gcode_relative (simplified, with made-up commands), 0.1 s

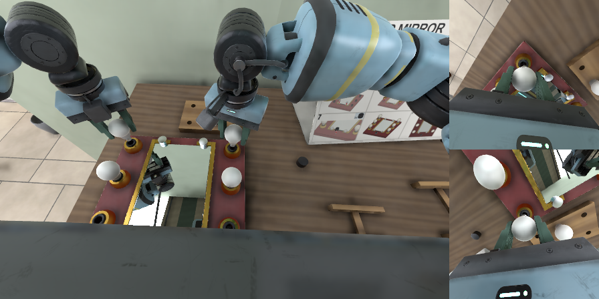R 446 -10 901, -1 0 -100, 36 93 0, 43. L 454 268 903, 0 0 -100, 47 -88 0, 42. Base. Camera 202 2 1234, 52 2 -85, 4 -100 0

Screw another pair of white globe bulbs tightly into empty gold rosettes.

T1 G91 G1 X0.5 Y0.0 Z-1.5 A0.0 B0.0 C0.0 S32.9
T2 G91 G1 X0.0 Y0.6 Z-1.7 A0.0 B0.0 C0.0 S32.4
